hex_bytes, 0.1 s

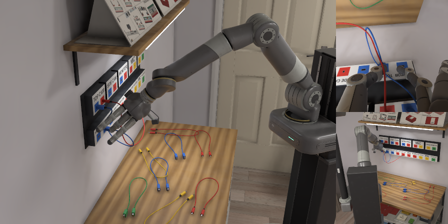R -197 722 1402, -67 73 10, -27 -12 -95, 24, tips 0 -25 176, 30 124 157, 0 23 178, -30 124 157. Base. Camera 1852, 0 42 91, 100 -1 0

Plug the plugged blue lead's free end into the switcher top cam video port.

8348B97B57F879A7FBD75800800800800800800800800800800800800800800800
